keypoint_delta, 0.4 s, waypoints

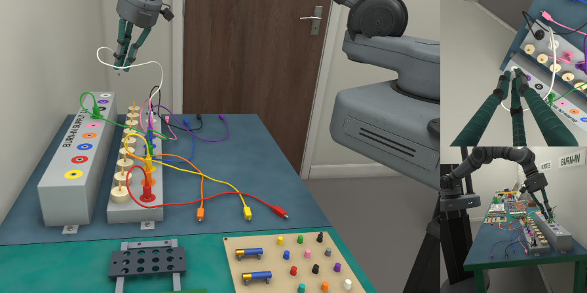R -252 240 960, -36 92 18, 92 38 -10, 14. Base. Camera 415, 3 44 90, 100 -6 0

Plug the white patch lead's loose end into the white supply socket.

R468539503503502488474493484 B500500500
